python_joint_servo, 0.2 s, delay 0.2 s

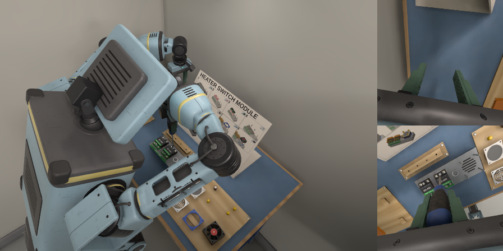R joints 143 14 -94 106 -64 85 99, 383 8 212, 1 1 -100, -15 -99 -1, 29. L joints 125 43 -95 75 96 -92 122, 600 317 126, 1 0 -100, -100 0 -1, 51. Torso joints 415. Base. Camera 79 -553 973, 36 53 -76, 85 -53 4
right.servo_j([2.497, 0.237, -1.642, 1.847, -1.120, 1.485, 1.722])
right.gripper.move(0.029)
left.servo_j([2.173, 0.745, -1.663, 1.309, 1.676, -1.604, 2.127])
left.gripper.move(0.051)
torso.move(0.415)
base.move(0.000, 0.000, 0.000)

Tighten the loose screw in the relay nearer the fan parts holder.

right.servo_j([2.413, 0.240, -1.515, 1.860, -1.169, 1.599, 0.882])
right.gripper.move(0.000)
left.servo_j([2.171, 0.745, -1.663, 1.309, 1.676, -1.602, 2.126])
